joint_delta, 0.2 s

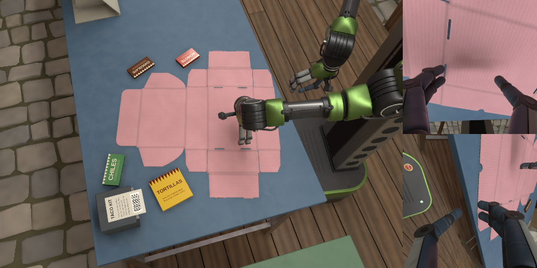R joints -64 -22 101 4 -81 63, 253 -19 62, 57 0 -82, 82 0 57, 28, tips 0 -23 145, 12 22 147, -12 22 147. L joints -6 5 74 41 -78 88, 482 109 54, 0 0 -100, 0 -100 0, 90, tips 0 55 145, 12 -53 147, -12 -53 147. Torso joints 807. Base. Camera 680 609 1105, -5 -42 -90, -99 12 0

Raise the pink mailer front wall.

R495498502499501505499t500500500i500500499m500500499 L499495508500499502501t500500500i500500500m500500500 B540503458
